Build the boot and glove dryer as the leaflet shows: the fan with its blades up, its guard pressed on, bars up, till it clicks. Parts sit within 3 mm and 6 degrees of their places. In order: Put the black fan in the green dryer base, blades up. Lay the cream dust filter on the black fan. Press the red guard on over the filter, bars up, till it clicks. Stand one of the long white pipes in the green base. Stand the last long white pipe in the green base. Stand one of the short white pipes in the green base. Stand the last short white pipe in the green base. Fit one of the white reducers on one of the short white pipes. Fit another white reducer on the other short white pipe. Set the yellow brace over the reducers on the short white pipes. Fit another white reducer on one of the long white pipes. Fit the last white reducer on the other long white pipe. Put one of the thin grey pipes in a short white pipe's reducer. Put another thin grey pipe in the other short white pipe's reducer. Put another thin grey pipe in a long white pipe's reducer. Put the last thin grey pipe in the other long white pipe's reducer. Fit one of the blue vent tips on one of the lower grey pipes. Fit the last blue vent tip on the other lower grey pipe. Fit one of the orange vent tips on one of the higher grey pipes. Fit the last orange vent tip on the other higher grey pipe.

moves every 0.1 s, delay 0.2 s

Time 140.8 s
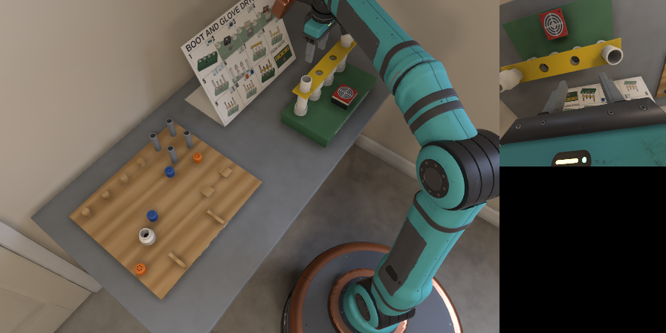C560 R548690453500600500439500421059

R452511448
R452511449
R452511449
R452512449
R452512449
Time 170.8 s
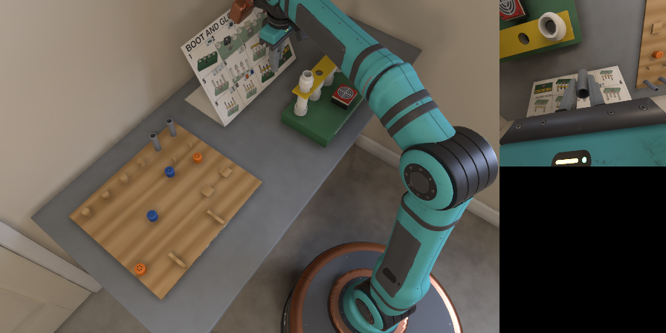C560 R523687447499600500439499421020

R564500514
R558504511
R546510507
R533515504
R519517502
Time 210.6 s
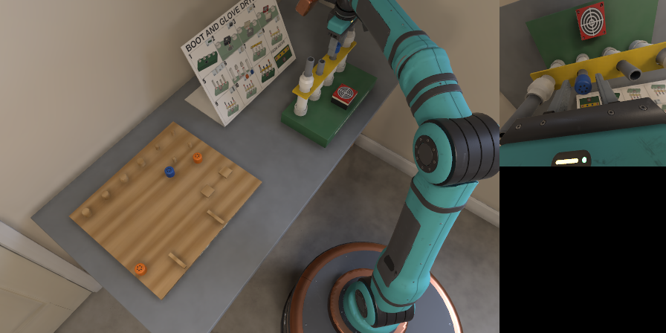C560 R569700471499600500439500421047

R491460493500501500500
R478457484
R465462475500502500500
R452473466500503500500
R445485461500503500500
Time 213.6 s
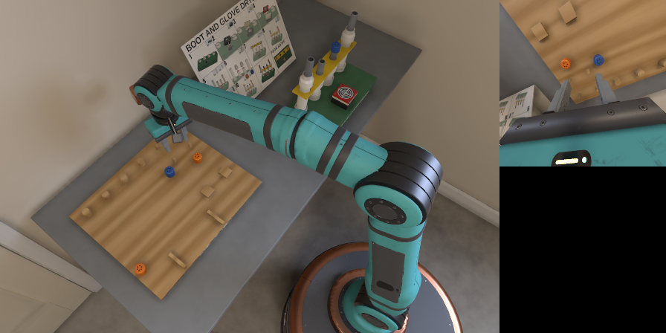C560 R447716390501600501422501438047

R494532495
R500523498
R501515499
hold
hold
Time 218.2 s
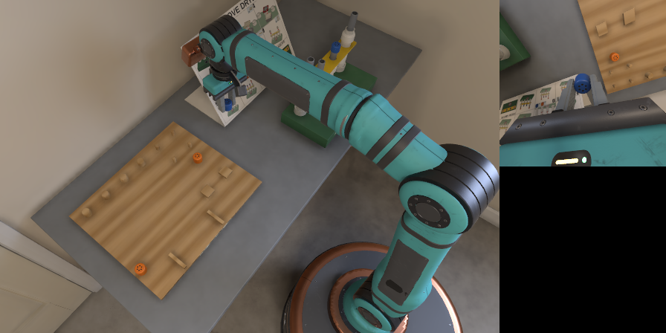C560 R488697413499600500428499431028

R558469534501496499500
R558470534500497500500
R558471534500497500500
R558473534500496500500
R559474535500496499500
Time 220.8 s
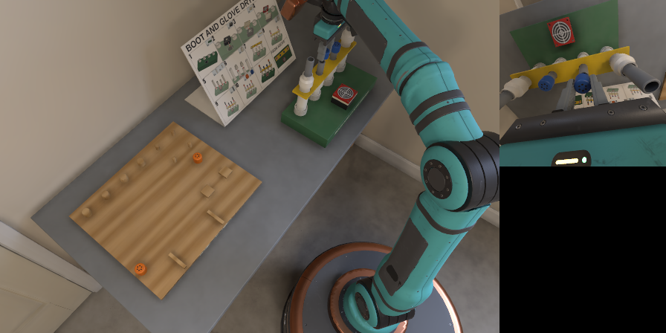C560 R557691455500600499439500421028

R500516499
R500514499
R500511499
R500506499
R500502498
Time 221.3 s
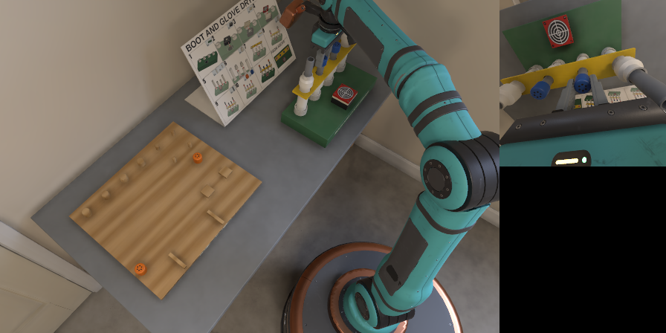C560 R557698455500600499439500421028

hold
hold
hold
R500500499500500500519
hold
hold
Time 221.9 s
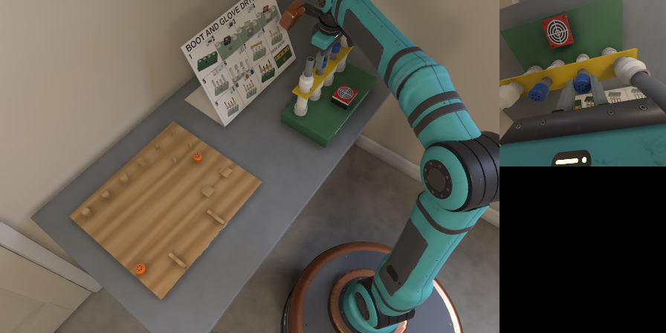C560 R557700455500600500439500421028

hold
R500496498
R499492499
R499484499
R499471499
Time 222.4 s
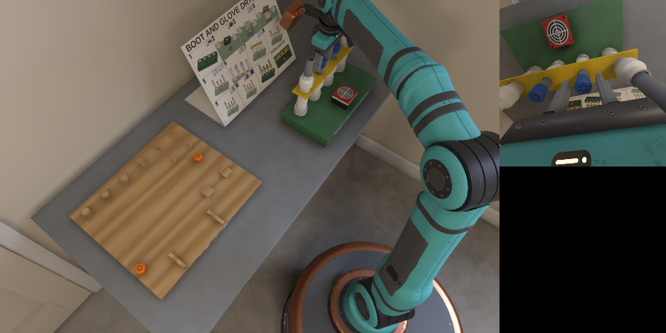C560 R557700455500600499439500421047

R498459497
R493447494
R485444489
R475451483
R465465477
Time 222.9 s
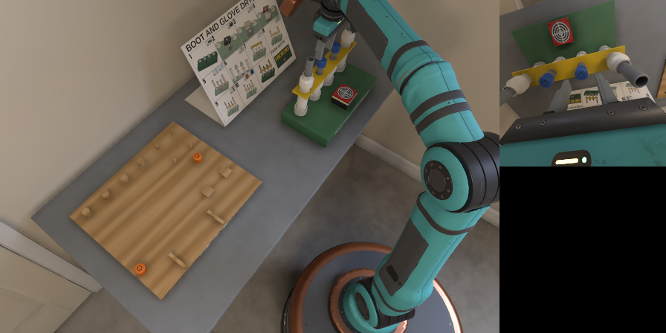C560 R556688455500600500439500421047

R455486471
R449504468
R446518466
R446525466
R447529466
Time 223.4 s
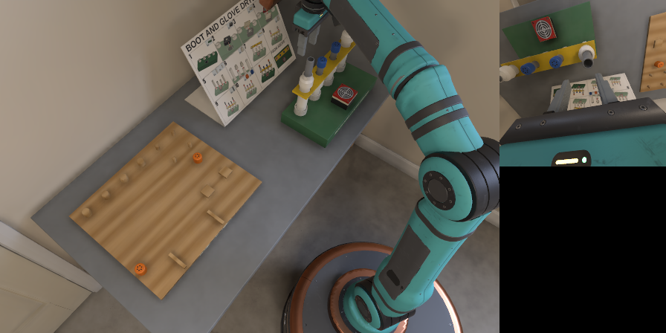C560 R539676444501600500439500421047

R447531466
R448531466
R448530467
R448530467
R448531467
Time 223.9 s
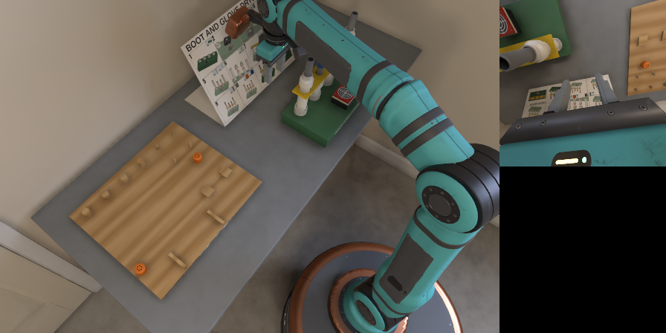C560 R516689431501600500439500421047

R448531467500500501500
R448531467
R448532467
R449533468
R450533468
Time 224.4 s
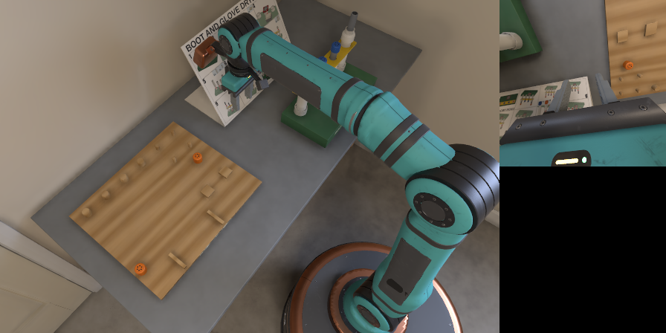C560 R494703417501600500439500421047

R451534469
R452536469
R455536471
R461535475
R468534480
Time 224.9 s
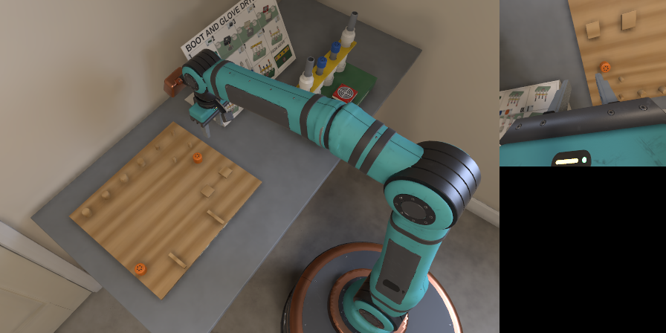C560 R472718404501600500439500421047

R478530485500500501500
R486526490
R494518495
R498512498
hold
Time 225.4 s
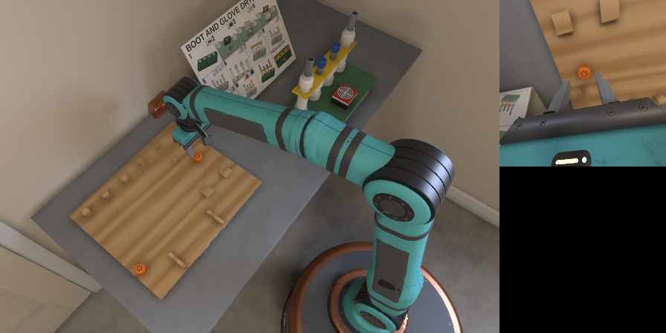C560 R461731397500600500439500421047

R501502500
hold
hold
hold
R501499500
R501502500
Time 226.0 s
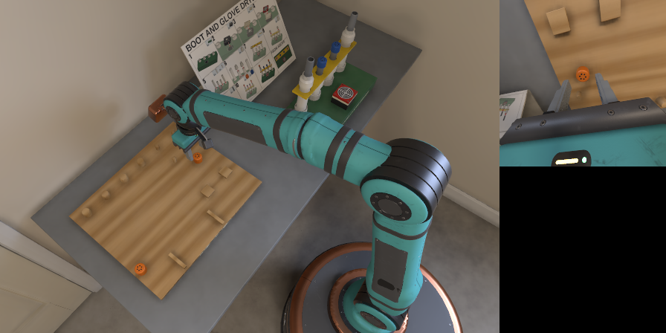C560 R460734397500600500439500421047

R501508500
R501515500
R501521501
R501522501
R501520500
R501513500
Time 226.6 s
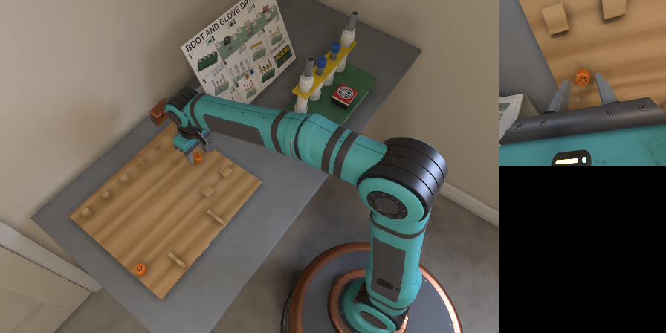C560 R460740397500600500439500421047

R501508499
hold
hold
hold
R501498500500500500474
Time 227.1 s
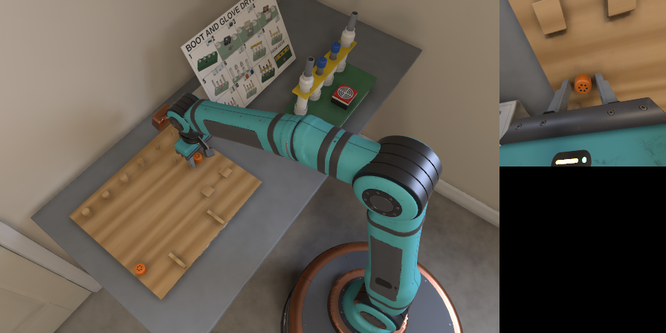C560 R460745397500600500439500421047

hold
hold
R501499500
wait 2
R501498500500500500490
R501494500
R501489500
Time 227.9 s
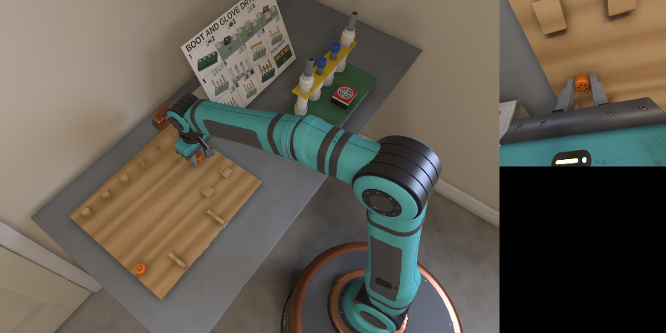C560 R460745397500600500439500421028

R502477500
R503463501
R508449505
R514440510
R523438517
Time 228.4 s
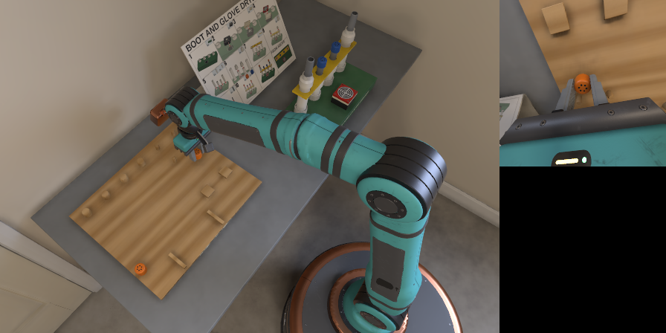C560 R460737397500600500439500421028

R531440523
R539446528
R544452532
R548458534
R550463536
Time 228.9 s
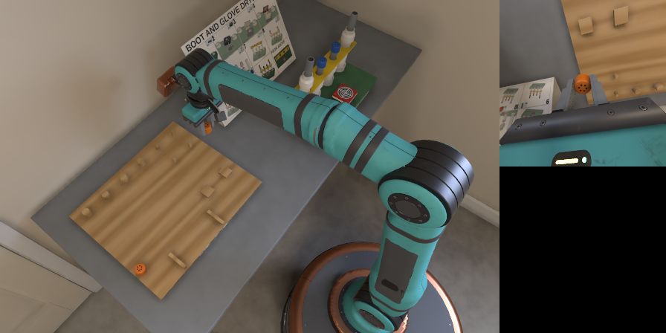C560 R472713405500600500439500421028

R552468538
R553471540
R554474540
R555477541
R555478540
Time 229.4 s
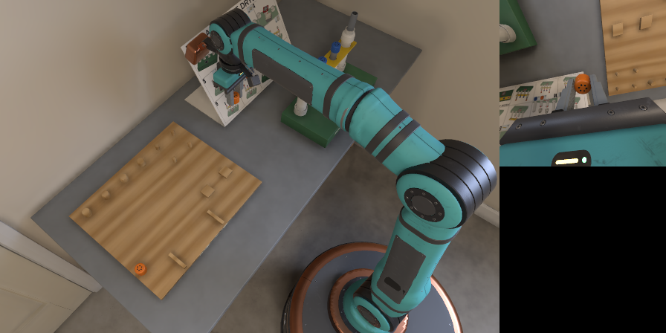C560 R493698421500600500439499421028

R556479541
R555479541
R556480541
R555480541
R556479540
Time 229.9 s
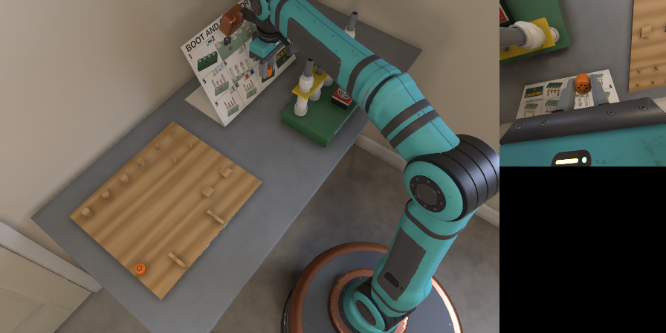C560 R516689439499600500439499421028

R555478541
R555479540
R555479541
R555480540
R555479540
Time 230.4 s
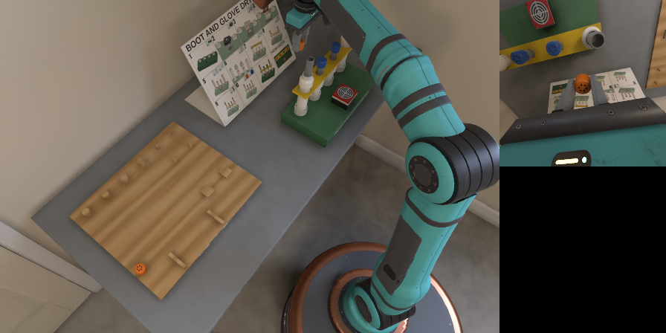C560 R539681456499600500439499421028

R555481540
R555481540
R554483540
R551485538
R547489534
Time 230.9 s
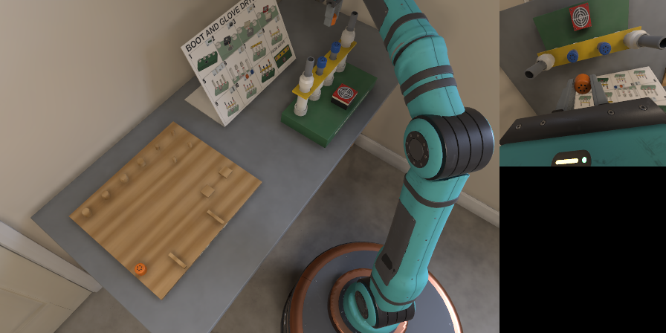C560 R563673474499600500439499421028

R539495528
R531500521
R520505514
R510507507
R503506501
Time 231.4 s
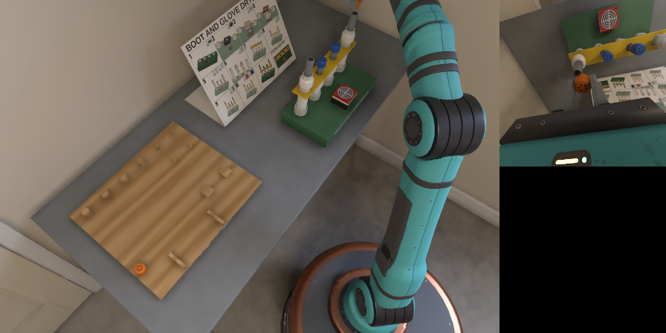C560 R581671487500600500439499421028

hold
hold
hold
R500500498
R500503498
R499507497
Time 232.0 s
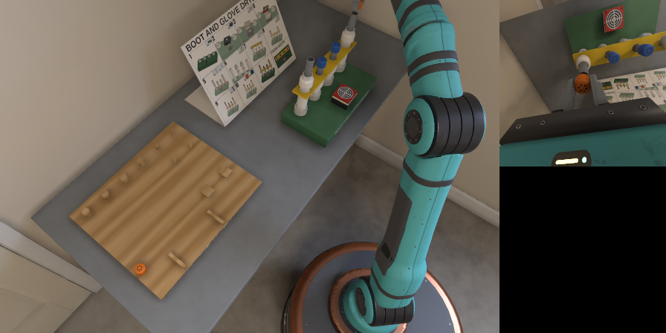C560 R582673488500600500439500421028

R499512497
R499515497
R500516498
R500515498
R500512499
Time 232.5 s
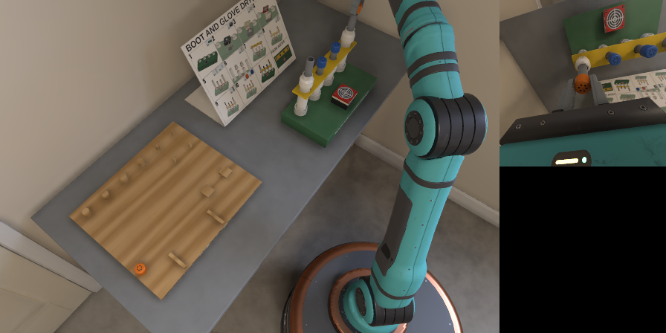C560 R582677488500600500439500421028

R500509499
hold
hold
R500499499
hold
